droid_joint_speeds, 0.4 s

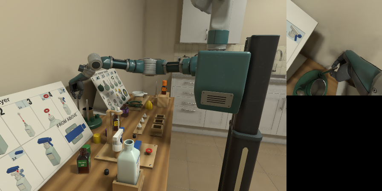R joints 83 11 -76 61 53 -68 42, 727 51 158, 2 1 -100, 98 18 2, 1, tips 16 35 124, 16 56 125, 7 45 63, -10 43 56, -22 42 51. Torso joints 651. Base. Camera 73 730 420, 35 -90 -27, -93 -37 3

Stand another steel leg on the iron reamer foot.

[-0.04, 0.00, -0.01, -0.01, -0.03, 0.03, 0.01, 1.00, 0.000, 0.000, 0.000, 0.000, 0.000, 0.000, 0.000, 0.000, 0.000, 0.000, 0.000, 0.000, 0.000, 0.000, 0.000, 0.000, 0.000, 0.000, 0.000]
